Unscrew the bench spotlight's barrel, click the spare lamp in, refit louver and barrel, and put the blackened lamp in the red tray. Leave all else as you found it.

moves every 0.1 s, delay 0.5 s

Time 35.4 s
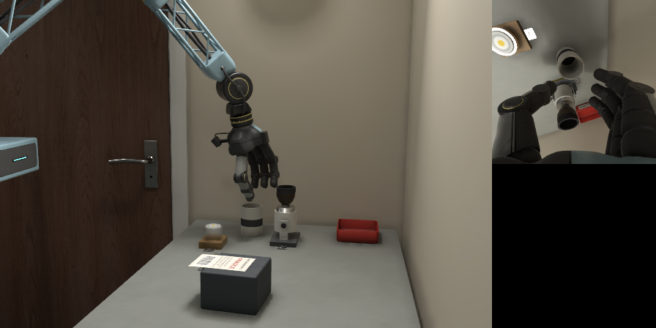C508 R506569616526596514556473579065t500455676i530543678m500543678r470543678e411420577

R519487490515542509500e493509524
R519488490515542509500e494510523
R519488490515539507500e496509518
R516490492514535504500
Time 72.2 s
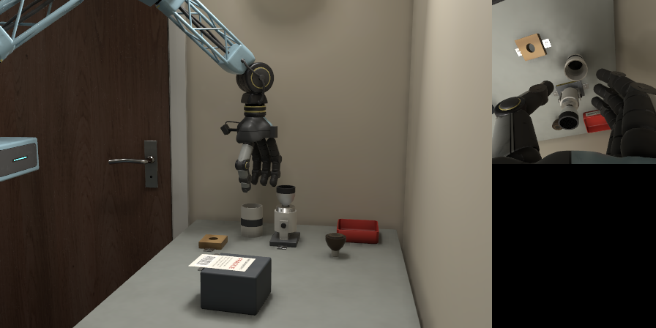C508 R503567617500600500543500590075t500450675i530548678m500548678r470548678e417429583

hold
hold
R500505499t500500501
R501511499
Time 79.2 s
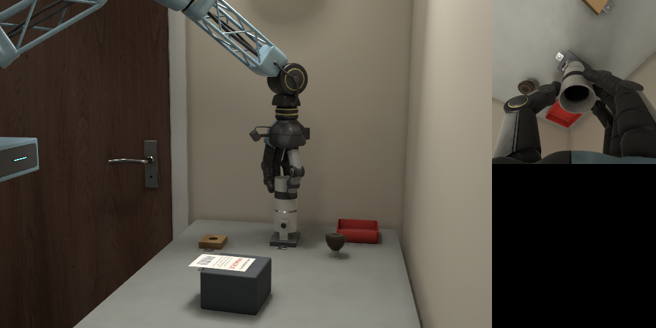C508 R524567602500600501473499596052t500466675i530523675m500541678r470529677e432437565

R497502499499551501500t500501500i500499500m500499500r500500501
R498502500500551501500i500499500m500499500r500499500
R498502500500550501500t500501500
R499502500500549501500i500503502m500498500r500500501
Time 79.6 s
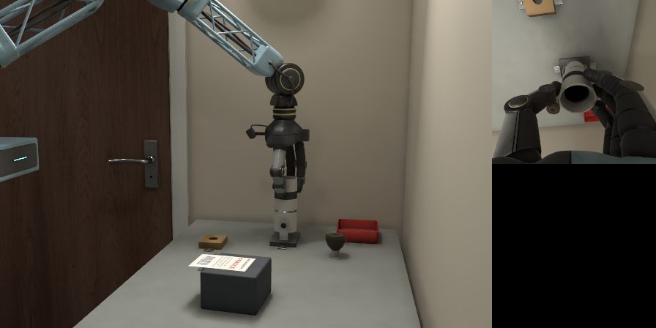C508 R523567603500600501544499590052t500467675i530524675m500542678r470529677e429436573

R499502500499549501500t500507499i500500501m500495499r500497500e493510522
R499502499500549501500t500513497i500496500m500491499r500494499
R500503500500548501500t500515496i500494499m500490499r500492498
R500503499500548501500t500512497i500495499r500493499
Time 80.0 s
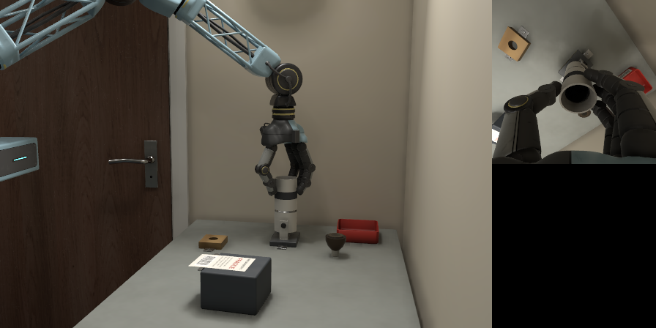C508 R522567603501600501592499539055t500466675i530525676m500544678r470531677e425438582

R500503499500549501500t500510497i500496499m500493499r500495499e494513519
R500503498500549501500t500507499i500498500m500494500r500497500
R500503498500549501500t500506499i500499500m500495500r500498500
R500503498500548501500t500505499m500496500r500499500
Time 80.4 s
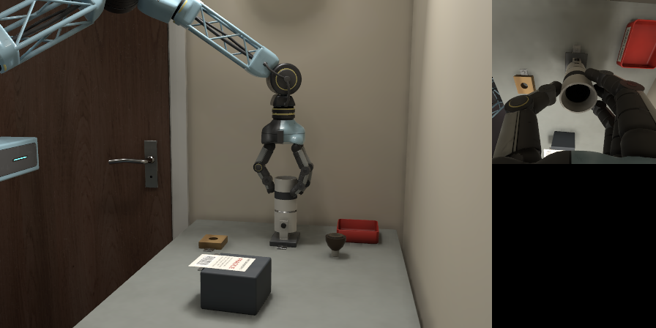C508 R522567604501600500596499471054t500467675i530527677m500545678r470531678e422441590

R500503498500547501500t500505499i500500501m500497500e496515516
R500503497500547501500t500503499m500498500r500500499
R500503497500547501500t500501500i500501500m500499500r500499500
R500503497500547501500t500501500m500501500r500501500
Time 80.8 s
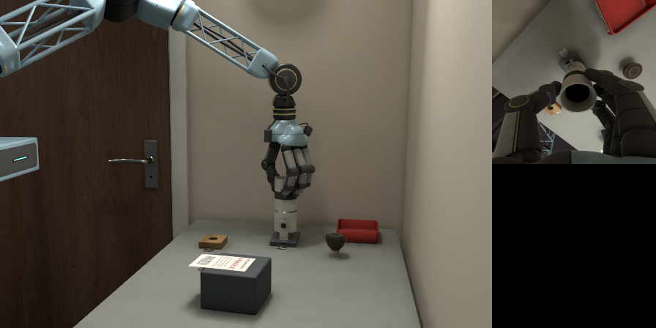C508 R523567605501600500555500417054t500467675i530526677m500544678r470530678e420445597

R499503498500535501500t500501500
R499502499500517500500t500501500i500501500m500502500r500502500
R499501499500505500500t500500499i500501500m500502500r500502500
Rt500498500i500504500m500504500r500504500
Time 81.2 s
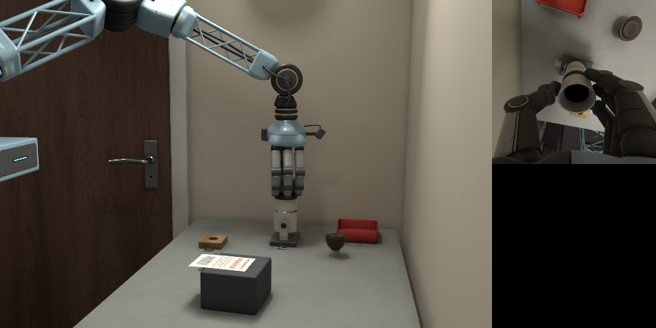C508 R524567605501600500491500400055t500465676i530526677m500543678r470530678e418450603

Rt500493499i500512500m500507500r500509500
R499500499500493500500t500490500i500515501m500508500r500511501
R499499500500476500500m500505500e501496496
R500499500500461500500t500496500m500501500
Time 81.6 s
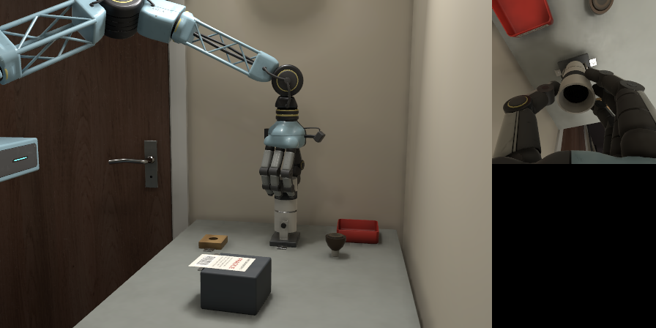C508 R524568604500600500446500416058t500463676i530527677m500544678r470531678e418454606

R500499500500455500500m500499500r500502500
R500499500500454500500t500501500m500498500
R500499499500454500500m500497500e505490487
R500499500500453500500m500497500
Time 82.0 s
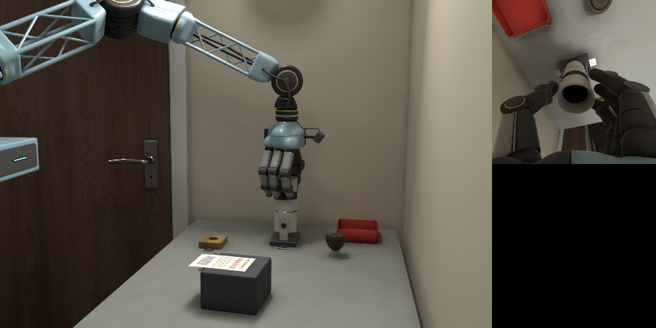C508 R524568604500600500448500414070t500457676i530537677m500550678r470539678e418453606

R500499500500453500500m500497500
R499499500500453500500m500497500
R499499499500453500500m500497500e504490486
R499499499500452500500m500496500
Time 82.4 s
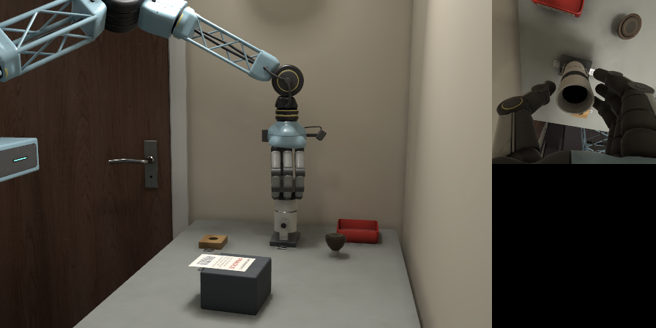C508 R524568604500600500506500400075t500453676i530543678m500551678r470544679e419450601

R499500499500452500500
R499500499501452500500m500497500
R500499499501453500500e505493484
R500499498500453500500
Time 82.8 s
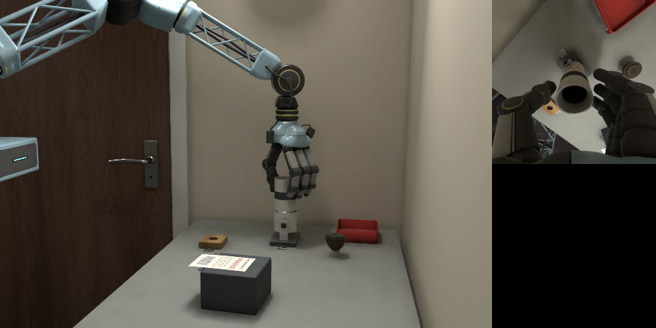C508 R524568604500600500567500426071t500454676i530543678m500548678r470544679e422446595

R500499499500452500500
R500499499500451500500
R500499499500450499500
R500499500500450499500
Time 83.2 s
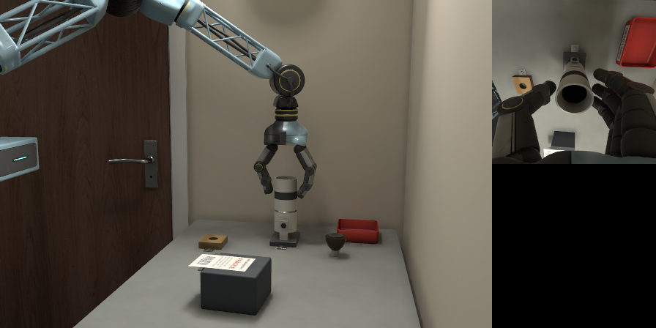C508 R524568604500600500599500487067t500454676i530543678m500545678r470544679e424442588

R500499499500450500500
R501499498500451500500e508498483
R501500499500451500500
R501499500500450500500
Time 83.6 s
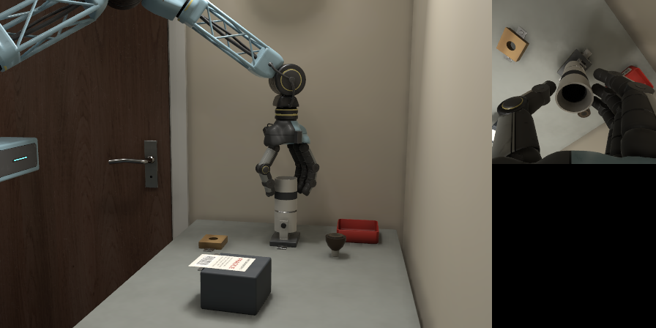C508 R524568603500600500585500553066t500454676i530543678m500544678r470544679e427439581

R501499499500450500500
R501499499500451500500
R501500500500451499500
R501500500500450499500t500502500i500498500m500497500r500497500e507501484
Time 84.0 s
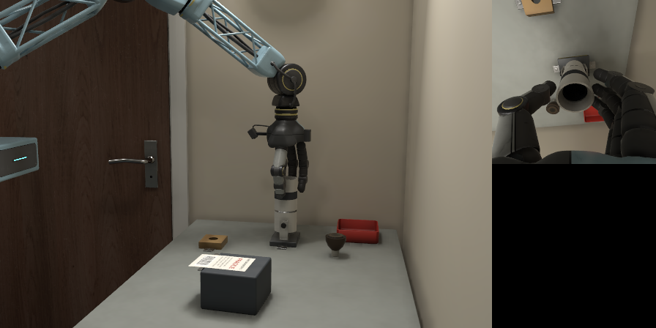C508 R524567603500600500520500598066t500454676i530543678m500544678r470544679e431437571

R501500500500450500500t500505500i500495500m500495500r500495500
R500499501500452500500m500499500r500495500
R500499500500469500500t500505500i500495500r500494500
R500500499500487500500t500505500i500495500r500495500
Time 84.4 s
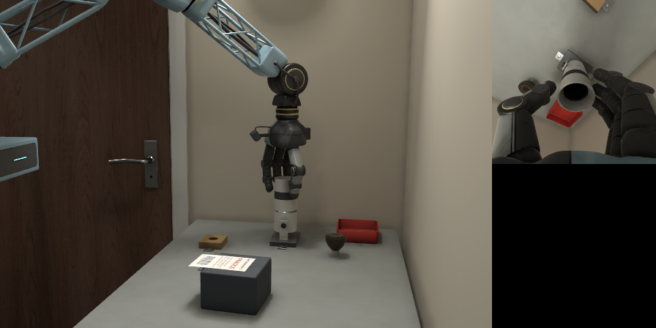C508 R524567603500600500458500591066t500454676i530543678m500544678r470544679e433437565

Rt500503499i500499499m500497499r500498499
Rt500515496i500494498m500490498r500493498
Rt500522494i500490498m500486498r500490498
Rt500529490i500486497m500481496r500486496
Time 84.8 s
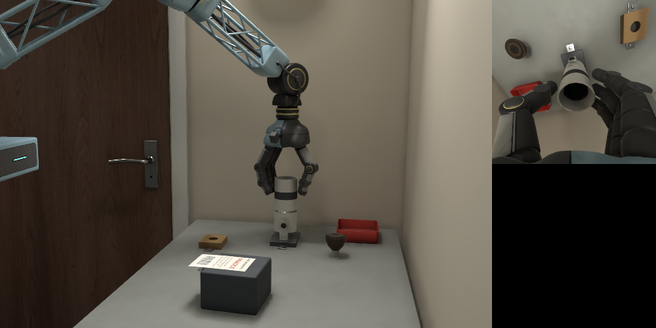C508 R525567604500600500409500541062t500457676i530540678m500542679r470540679e436438558

R499499499500503500500t500535486i500484496m500475495r500485496
R498499499500519500500t500530488i500490498r500489497
R498499499500537500500t500530489i500489497m500472494r500488497
R497499500500548500500t500526491i500491498m500475495r500490498
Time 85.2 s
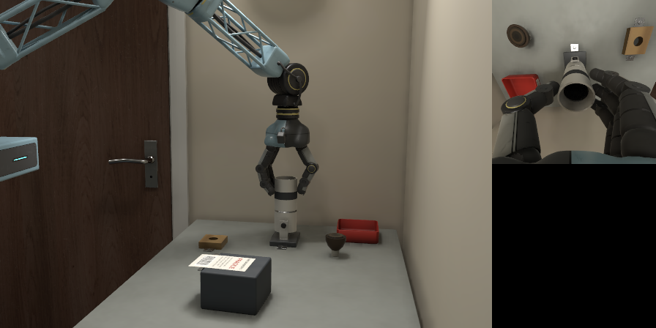C508 R525567603500600500405500530055t500464675i530534677m500542678r470533677e437439556

R497499500500550500500t500523493i500493499m500476496r500492499e490496522
R498500501500551500500t500520494i500495499m500479496r500495499
R498500501500551500500t500518495i500496499m500480496r500496499
R499500502500551500500t500516496i500497500m500484498r500497500
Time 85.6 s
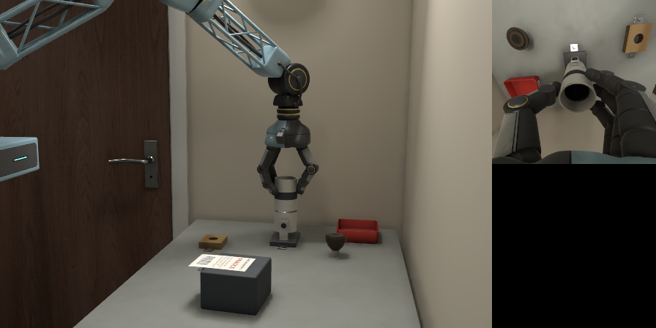C508 R525567603500600500408500540052t500467674i530527676m500542678r470528676e437439557

R499500502500550500500t500515496i500498499m500482497r500498499
R500500502500550500500t500514497i500499500m500483498r500498500
R500500502500551500500t500513497m500484498r500499500e491503523
R500500503500551500500
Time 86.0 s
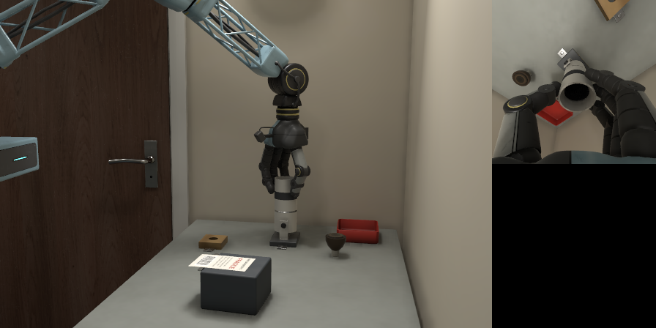C508 R524567603500600500463500593053t500466675i530527676m500542678r470527677e433437566

R501501503500551500500t500512497i500499500m500485497
R501501503500551500500t500511498i500501500m500487498r500501500
R501501502500550500500t500511498
R502501502500549500500t500511498m500488498r500502500e492507520
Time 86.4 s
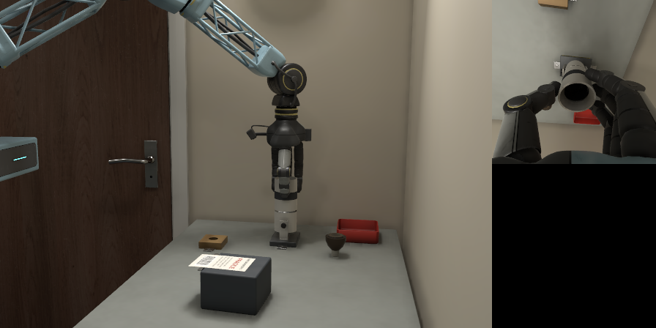C508 R524567603500600500525500597053t500465675i530527677m500542678r470528677e430437572

R502501502500549500500r500501500
R502501502500549499500t500513497i500499500
R502501501500549499500t500514497i500498500m500488498r500497500
R503501501500549499500
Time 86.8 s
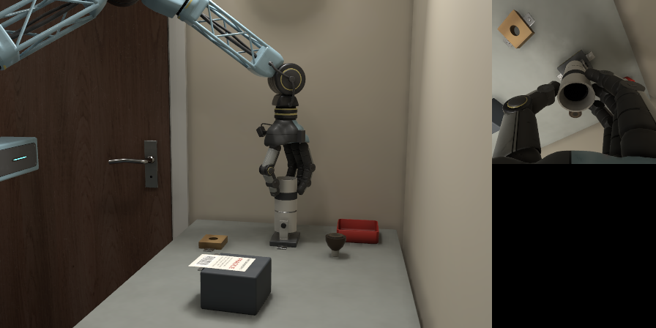C508 R523567603499600500583501556054t500464675i530527677m500541679r470527677e427439580

R503502501500549500500e494512519
R503501500500548500500t500513497r500499500
R503502500500548500500t500511497i500501500m500489498r500500499
R503502499500549499500t500510498
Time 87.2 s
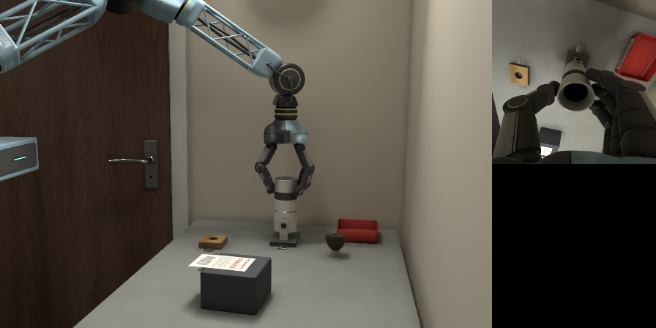C508 R523567604499600500599501490054t500464676i530528677m500541679r470529677e424441588

R503502499500548499500t500509498m500490498r500501500e494512517
R502502499500547500500t500511498m500489498r500499500
R502502498500547500500t500510498i500499500m500491499
R502502498500547500500t500503500m500497500r500499500
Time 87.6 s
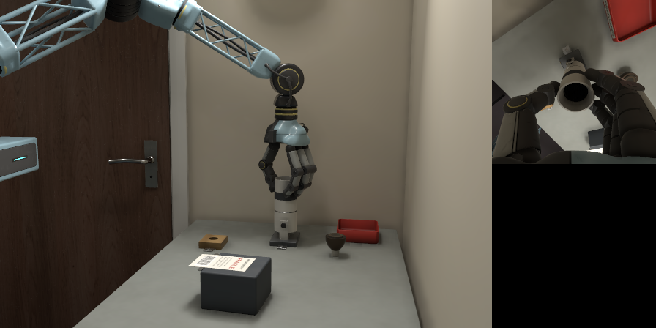C508 R523567604499600500570501429054t500464676i530527677m500541679r470528677e421445595

R502502498499547500500t500499500i500501500m500500501r500501500
R502502498500537500500m500501500e497513512
R501501498500519500500t500499500i500502500r500502500
Rt500499500i500502500m500501500
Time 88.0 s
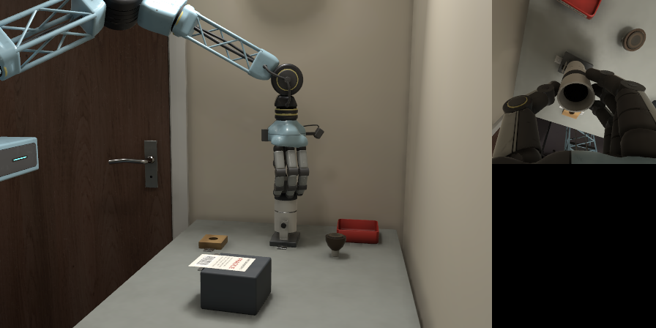C508 R524567604500600500510500400054t500464676i530528677m500541678r470529677e419449601

R500500499t500497500i500504500m500503500r500503500
Rt500493499i500509500m500506499r500509500
R500500499500495500500t500491500i500512501r500511501
R500499500500478500500t500495500m500503500r500510501
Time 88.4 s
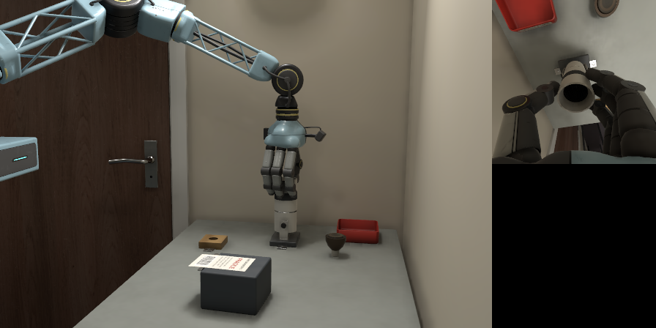C508 R525568604500600500447500415057t500462676i530529677m500543679r470530677e418454607

R499499500500462500500i500506501m500499500
R499500500500455500500i500503500
R499500500500454500500m500497500
R499499500500454500500m500497500e504490488
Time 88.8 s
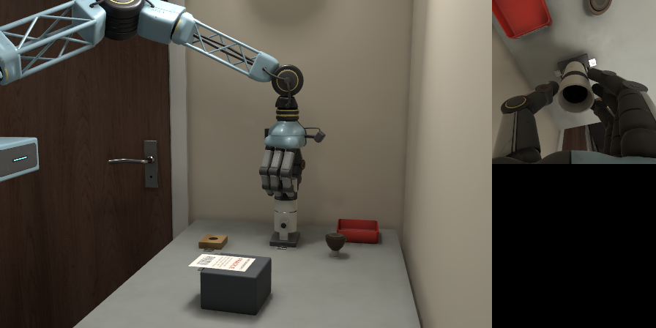C508 R525568604500600500446500416063t500459676i530533677m500545679r470533677e418455607

R499499501500454500500m500497500
R499499500500453500500
R499499499500452500500
R499500499500452500500e504490485
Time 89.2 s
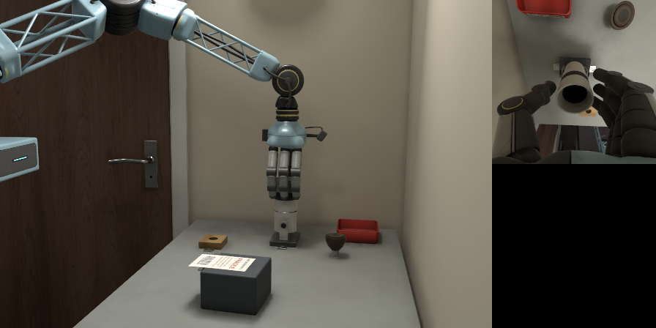C508 R524568604500600500488500401070t500454676i530543678m500547678r470543678e419451603

R499499500500453500500
R499500499500453500500
R500499499501452500500
R500499498501452500500e506493484
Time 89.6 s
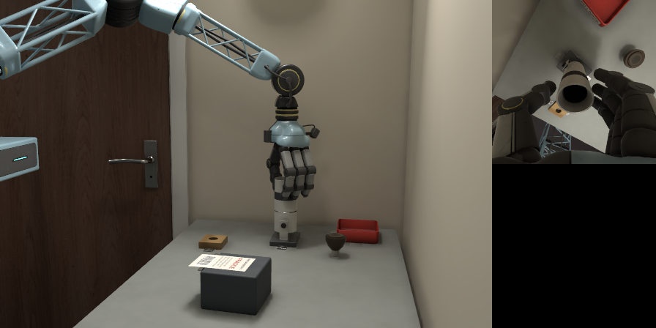C508 R524568604500600500552500415067t500454676i530543678m500544678r470543678e421447597

R500499499500453500500
R499500500500452500500
R500499499500451499500
R500499498500450499500
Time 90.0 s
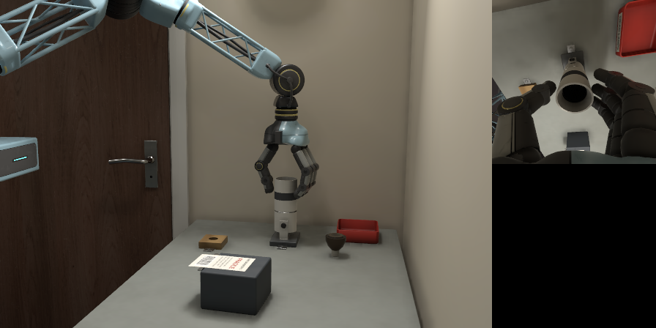C508 R524568604500600499595500468067t500454676i530543678m500544678r470543678e423443591

R500500499500450500500
R501500499500451500500
R501500499500451500500e507498484
R501499499500450500500
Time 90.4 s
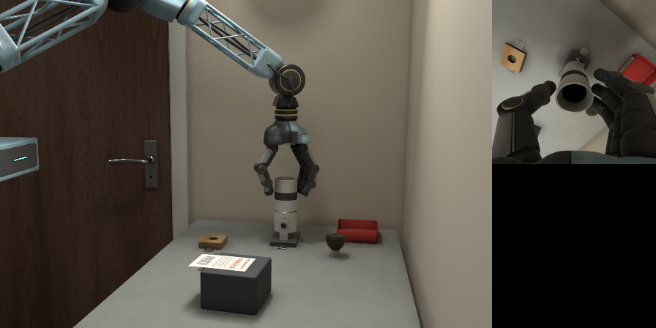C508 R524568604500600500593500536067t500454676i530543678m500544678r470543678e426440584

R501499500500450500500
R502500499500451500500
R501499499500451499500
R500500500500450499500
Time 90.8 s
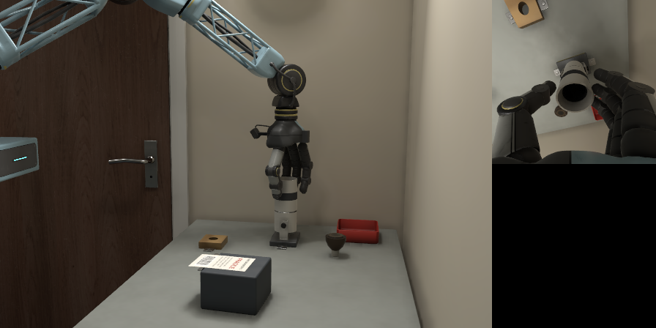C508 R524568603500600500547500588067t500454676i530543678m500544678r470543678e429438575

R500499500500450500500
R501500500500451500500e507503484
R501500500500451500500t500501500i500499500m500499500r500499500
R500500501500450500500t500505500i500496500r500495500
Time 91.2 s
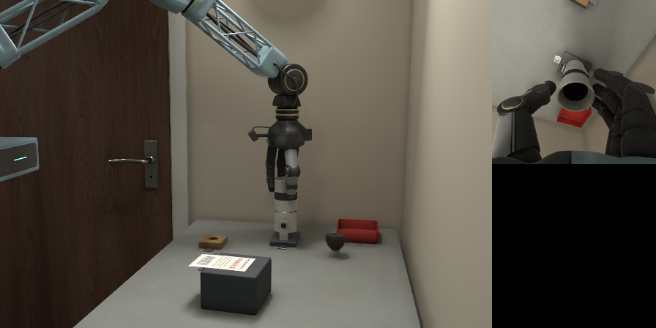C508 R524568603500600500477500597067t500454676i530544678m500544678r470543678e432438568

R500500500500450500500i500495500
R500500500500461500500t500505500i500495500r500495500
R500500500500480500500t500505500i500495500r500495500
Rt500501500i500499500r500499500
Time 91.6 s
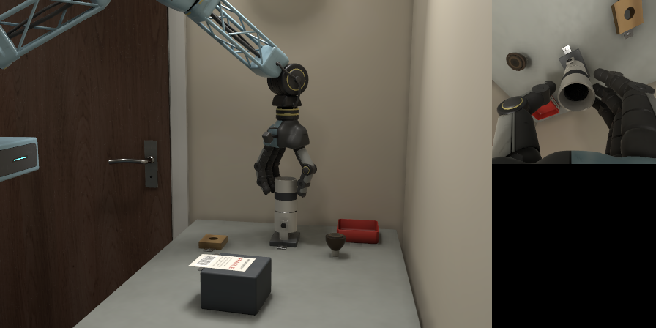C508 R525568603500600500418500558067t500454676i530544678m500544678r470543678e435438560

Rt500511498i500495499m500493499r500494499
Rt500525493i500487497m500484497r500487497
Rt500527492i500486497m500483497r500485497
Rt500536485i500483495m500476494r500483495
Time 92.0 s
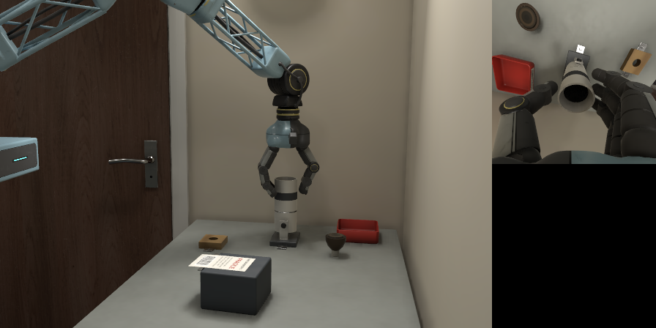C508 R525568603500600500400500494062t500458676i530539678m500543678r470539678e439440553

R499499500500506500500t500532487i500491497r500487496
R498499499500524500500t500530489i500493499m500475495r500486497
R498499499500541500500t500524492i500496500m500480497r500490498
R498500500500550500500t500520494i500498500m500482497r500492498e490494521
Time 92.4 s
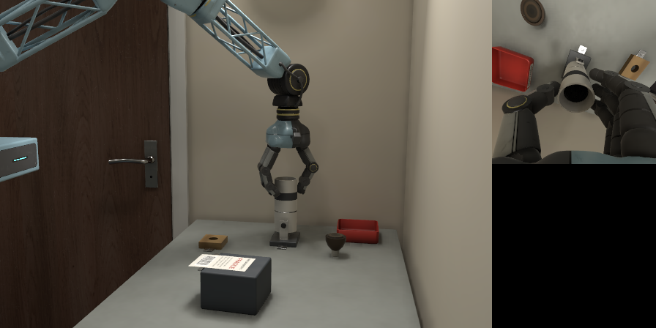C508 R525568603500600500401500490054t500465675i530533677m500542678r470532677e439440552

R498500500500551500500t500517496i500500501m500484498r500493499
R498500501500551500500t500515497i500501501m500485498r500494499
R498500501500550500500t500514497m500483498r500495499
R499500501500550500500t500511497i500502500m500487498r500496499
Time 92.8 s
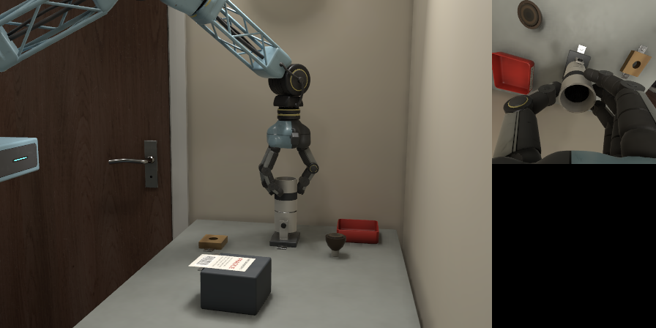C508 R525568603500600500400500503052t500467675i530525675m500542678r470529677e438440553

R499500502500551500500t500509498i500503500m500489498r500498499
R500501502500551500500t500507499i500504501r500499500e490500524
R500501502500551500500i500502501m500488498
R501501503500551500500t500510498i500499500m500487498r500497500
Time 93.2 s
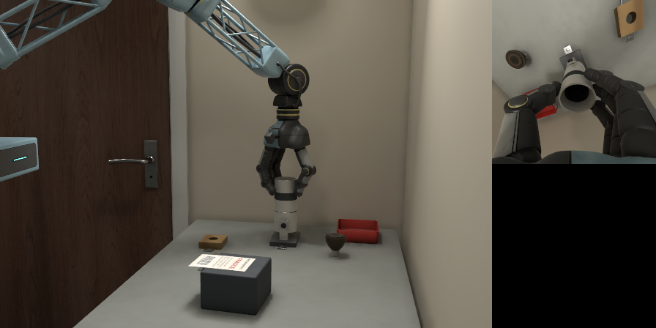C508 R524568603499600500426500568053t500466675i530526676m500542678r470529677e435438561

R501501502500551500500t500511497
R501501502500550500500t500511497m500489498r500499499
R501501502500550500500t500509498m500490499
R501501502500551500500i500501500r500501500
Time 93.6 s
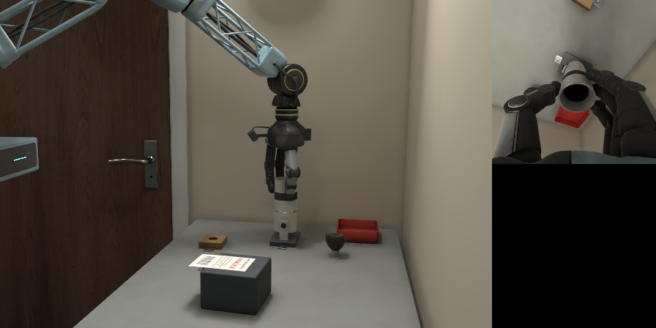C508 R524568602500600500498500600054t500465676i530529677m500542678r470530677e431437571

R502501502500551499500t500511498i500499500m500489499e491507522
R502501502500550499500t500513497i500498500m500489498r500498500
R502501501500549500500
R502502501501548500500t500512497i500499500m500490498
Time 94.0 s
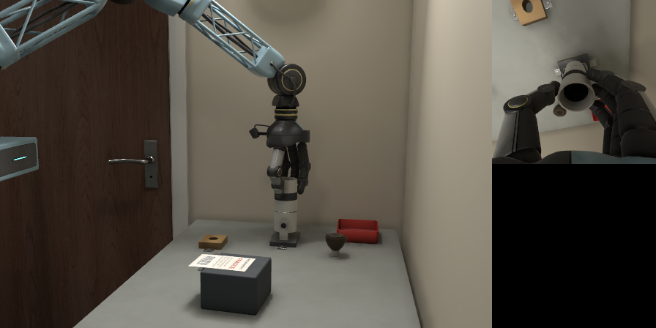C508 R523568603499600500558501582053t500464676i530529677m500541678r470528677e428438577

R502502501500548500500m500491499r500499500e493509519
R502501501500548500500t500510498i500501500
R503502500500549500500r500501500
R503502499500549500500t500509498m500491499
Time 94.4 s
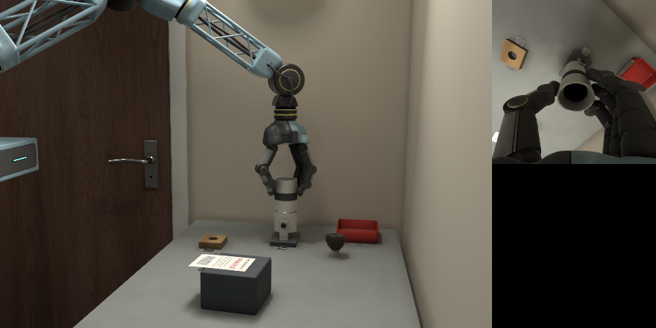C508 R523568604500600500597500524053t500464676i530528677m500540679r470529677e425440585

R503502499499548500500m500492499e494512518
R502502499499548500500t500510498r500499500
R502502499500548500500t500513497i500499499m500491498
R502502499500548500500m500490498r500497499
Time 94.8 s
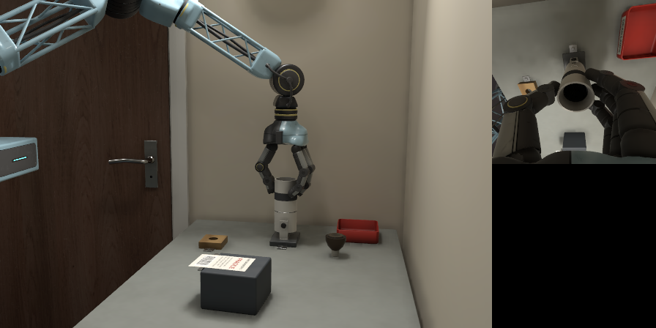C508 R523568604499600500586501449054t500464676i530528677m500541679r470528677e422444593

R502502498500547500500t500510498i500499500m500492499r500498500e494514516
R502502498500547500500t500503500i500500501m500497500r500499500
R501502498500547500500t500499500i500501500m500500501r500501500
R501502498500537500500i500501500m500501500r500501500
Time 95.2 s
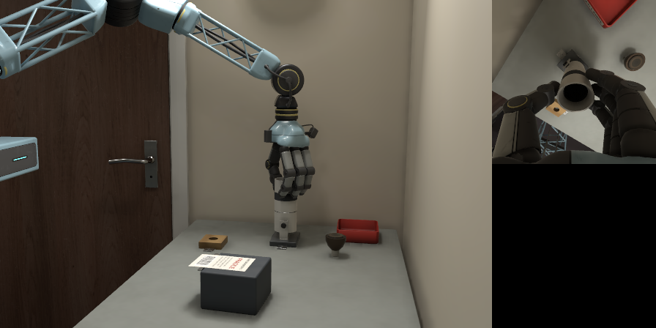C508 R524568604499600500542500409054t500464676i530528677m500540679r470529677e420448598

R501502498499519500500t500499500i500502500r500502500
R500501499t500499500i500502500m500501500r500502500
Rt500497500i500504500m500503500r500504500
Rt500493500i500510501m500506500r500509501
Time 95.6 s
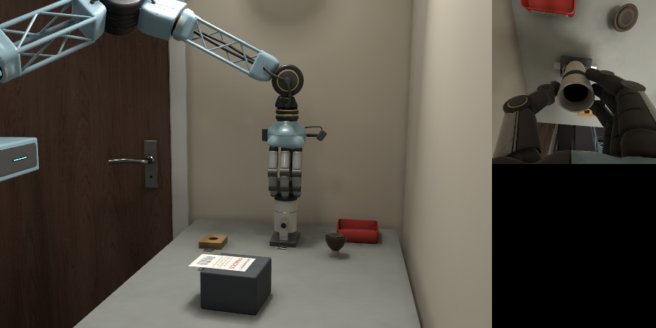C508 R524568604500600501476500403054t500464676i530528677m500541678r470528677e418452604

R500499499500494500500t500491500i500512501m500506500r500512501
R500499500500478500500t500494500i500510501m500503500
R500499500500463500500t500498500m500500499
R499500501500455500500e504490489
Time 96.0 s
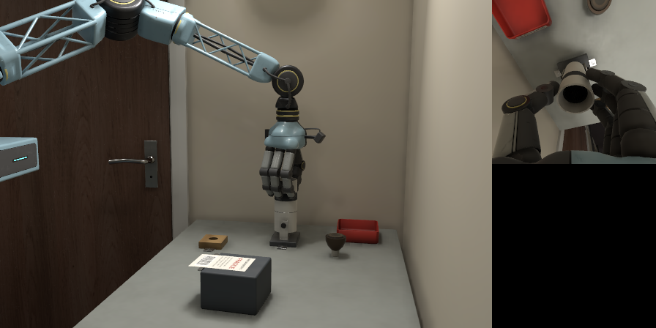C508 R525568604500600500445500416058t500461676i530529677m500542679r470530677e418455606

R499500501500454500500m500498500
R499499500500454500500i500501500m500498500
R499499499501453500500m500497500e504490487
R499499499501453500500
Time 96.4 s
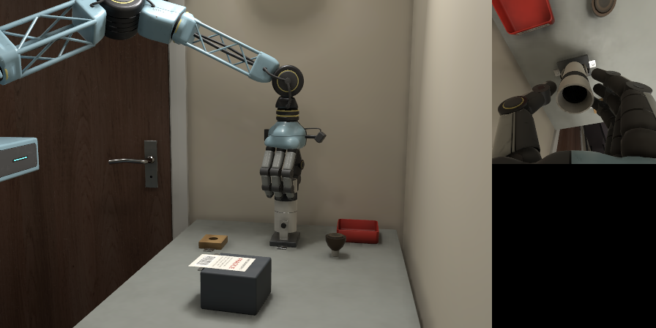C508 R525568604500600500463500407070t500454676i530541678m500547679r470542678e419453604

R498500500500452500500
R499500500500452500500
R499499499500452500500
R500499499500453500500
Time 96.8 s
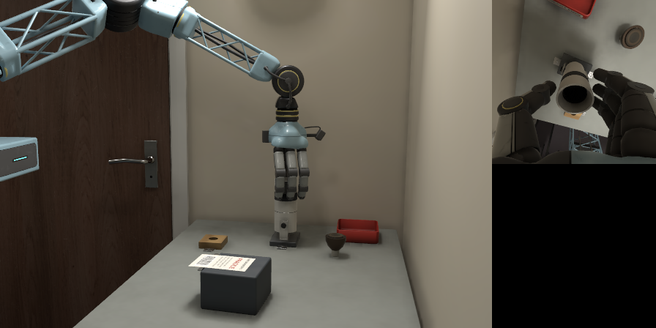C508 R524568604500600499521499402069t500454676i530543678m500546678r470543678e420449600

R499499499500453500500
R500499499500453499500e505492485
R500499499500452499500
R499500500500452500500
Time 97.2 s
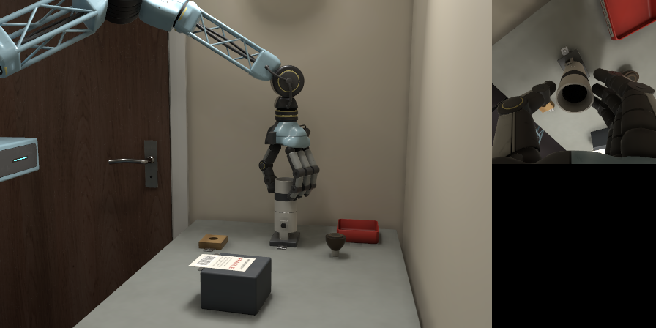C508 R524568604500600500578500438067t500454676i530543678m500544678r470543678e422445594

R501500499500451500500
R501500498500450500500e507496483
R500499498500450500500
R500499499500451500500
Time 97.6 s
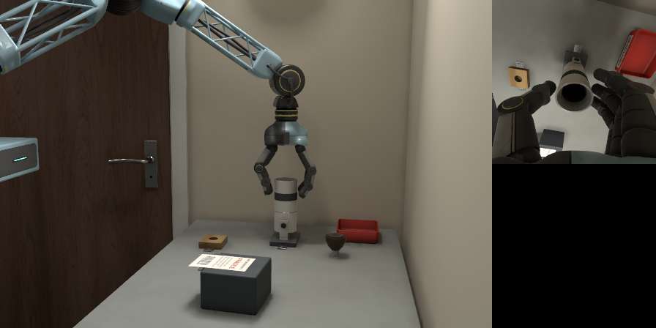C508 R524568604500600500600500501067t500454676i530543678m500544678r470543678e424441587

R501499499500451500500
R501500499500450500500
R500500500500450500500
R501499500500450500500e507499484
